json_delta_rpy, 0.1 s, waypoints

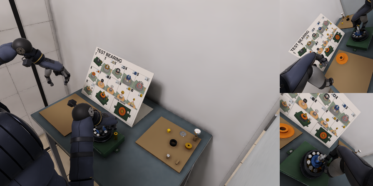R 438 -131 909, 0 0 -100, 99 -16 0, 3, tips 15 33 125, 16 58 126, 6 44 69, -10 41 61, -22 40 55. L 484 196 1014, 0 0 -100, -77 63 0, 47, tips 15 -16 125, 24 -78 126, 7 -78 125, -10 -40 66, -21 -39 59. Base. Camera 20 -510 1568, 70 37 -62, 51 -86 6

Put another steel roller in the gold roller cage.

{"right": {"position": {"x": 0.5, "y": -0.3, "z": -1.4}, "grip": 0.01, "thumb": {"thumb_x": 0.0, "thumb_y": 1.0, "thumb_z": -0.5}, "index": {"index_x": 0.0, "index_y": -1.5, "index_z": -0.5}, "middle": {"middle_x": -0.1, "middle_y": -0.1, "middle_z": 0.3}, "ring": {"ring_x": -0.1, "ring_y": -0.9, "ring_z": 1.1}, "little": {"little_x": 0.2, "little_y": 0.0, "little_z": 0.0}}, "left": {"position": {"x": 0.1, "y": -0.3, "z": -0.5}, "rotation": {"roll": 0.0, "pitch": 0.1, "yaw": -0.7}, "grip": 0.50, "thumb": {"thumb_x": -0.1, "thumb_y": -0.1, "thumb_z": 0.0}, "index": {"index_x": 0.0, "index_y": 0.8, "index_z": 0.1}, "middle": {"middle_x": -0.8, "middle_y": 0.8, "middle_z": 0.1}, "ring": {"ring_x": -0.1, "ring_y": -0.7, "ring_z": -1.1}, "little": {"little_x": 0.5, "little_y": -0.1, "little_z": -0.8}}, "base": {"forward": 0.5, "left": 0.0, "turn_left": 0.0}}
